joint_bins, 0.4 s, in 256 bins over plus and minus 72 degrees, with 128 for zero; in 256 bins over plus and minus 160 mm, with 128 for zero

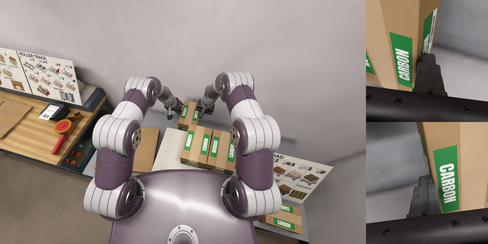R joints -6 49 28 70 17 30 6, 530 -111 237, 5 15 -99, 24 96 16, 0. L joints -12 52 31 63 41 26 -41, 559 20 234, 17 -33 -93, 31 91 -27, 0. Torso joints 838. Base. Head 0 58. Camera 13 -1 999, 53 0 -85, 0 -100 0

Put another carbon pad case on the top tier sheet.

126 103 124 143 122 140 137 0 130 102 125 146 118 138 139 0 128 128 128 128 128 128
